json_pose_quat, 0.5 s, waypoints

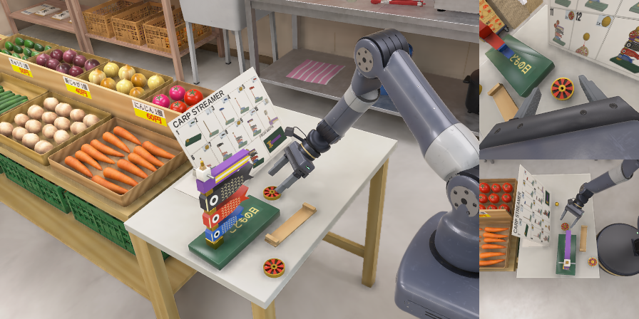R 618 -70 53, 51 57 -64, 74 -67 -1, 78. Base. Camera -28 836 948, 53 -61 -59, -80 -60 -10
{"arm": {"position": [0.618, -0.070, 0.053], "rotation": [0.173, -0.829, -0.367, -0.384], "gripper": 0.078}, "base": [0.000, 0.000, 0.000]}

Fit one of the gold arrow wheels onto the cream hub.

{"arm": {"position": [0.629, -0.057, 0.016], "rotation": [0.175, -0.828, -0.369, -0.383]}}
